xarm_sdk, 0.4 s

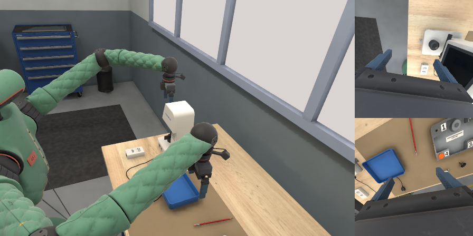R 798 -434 1089, 0 0 -100, 0 -100 0, 110. L 830 165 1105, 0 0 -100, 0 -100 0, 110. Camera 525 -1011 1747, 25 81 -53, 96 -26 7
right.set_servo_cartesian([798.1, -434.0, 1089.0, -180.0, 0.1, -0.1])
right.set_gripper_position(850)
left.set_servo_cartesian([830.2, 165.2, 1105.0, -179.9, 0.0, 0.0])
left.set_gripper_position(850)

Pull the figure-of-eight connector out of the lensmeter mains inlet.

right.set_servo_cartesian([794.7, -420.6, 1085.9, -180.0, -1.0, 0.4])
right.set_gripper_position(541)
left.set_servo_cartesian([829.7, 165.6, 1104.6, -179.9, 0.0, 0.0])
